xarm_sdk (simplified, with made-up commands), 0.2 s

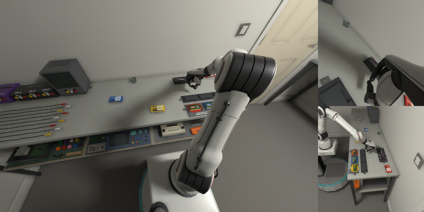R 647 -226 50, 5 1 -100, 93 37 5, 3, tips 24 48 155, 26 81 157, 9 64 89, -15 61 79, -32 59 72. Base. Camera 16 143 636, 62 -10 -78, -16 -99 0
arm.set_servo_cartesian([647.2, -225.8, 50.2, 177.2, 0.6, 111.6])
arm.set_gripper_position(19)
arm.move_thumb(24.3, 48.3, 154.7)
arm.move_index(25.6, 81.4, 156.9)
arm.move_middle(9.4, 63.9, 89.3)
arm.move_ring(-14.7, 61.0, 79.4)
arm.move_little(-31.8, 59.1, 71.8)
base.move(0.0, 0.0, 0.0)

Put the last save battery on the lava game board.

arm.set_servo_cartesian([583.8, -224.1, 49.5, 178.1, 0.1, 104.6])
arm.set_gripper_position(2)
arm.move_thumb(25.2, 52.5, 152.7)
arm.move_index(26.3, 76.8, 154.9)
arm.move_middle(9.4, 63.3, 89.6)
arm.move_ring(-14.5, 60.6, 79.4)
arm.move_little(-30.6, 58.8, 72.2)
base.move(0.0, 0.1, 0.0)
